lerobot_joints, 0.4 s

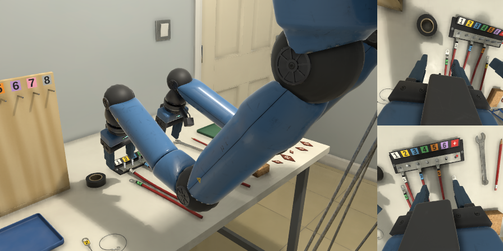R joints -11 27 94 -9 -104 17, 630 -139 107, 31 -9 -95, -16 -99 4, 60. L joints -12 30 88 8 -98 6, 646 60 109, 30 -21 -93, -17 -97 17, 60. Torso joints 630. Camera -50 678 584, 54 -75 -38, -81 -59 0
{"right_j1.pos": -11.4, "right_j2.pos": 27.2, "right_j3.pos": 93.6, "right_j4.pos": -9.1, "right_j5.pos": -103.9, "right_j6.pos": 17.0, "right_grip.pos": 64, "left_j1.pos": -12.2, "left_j2.pos": 30.0, "left_j3.pos": 88.5, "left_j4.pos": 8.3, "left_j5.pos": -98.3, "left_j6.pos": 6.4, "left_grip.pos": 64, "t1.pos": 629.9}

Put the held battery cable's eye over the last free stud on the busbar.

{"right_j1.pos": -12.1, "right_j2.pos": 26.0, "right_j3.pos": 98.6, "right_j4.pos": -9.5, "right_j5.pos": -108.0, "right_j6.pos": 17.0, "right_grip.pos": 64, "left_j1.pos": -12.2, "left_j2.pos": 30.0, "left_j3.pos": 88.4, "left_j4.pos": 8.3, "left_j5.pos": -98.3, "left_j6.pos": 6.4, "left_grip.pos": 64, "t1.pos": 629.9}
